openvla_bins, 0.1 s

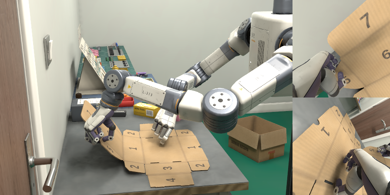R 57 169 1463, -36 89 29, -9 28 -96, 31, tips 15 15 107, 16 79 108, 6 43 74, -10 40 66, -21 39 60. L -137 153 1230, 25 92 29, 97 -26 0, 0, tips 18 -39 101, 19 -58 103, 6 -45 62, -10 -42 56, -22 -42 50. Base. Camera 582, -2 -96 -28

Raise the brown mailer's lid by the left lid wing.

128 128 128 128 128 128 83 128 128 128 128 128 128 128 128 128 128 128 128 128 128 128 136 118 126 128 125 137 0 128 127 128 128 128 128 128 128 128 128 128 128 128 128 128 128 128 128
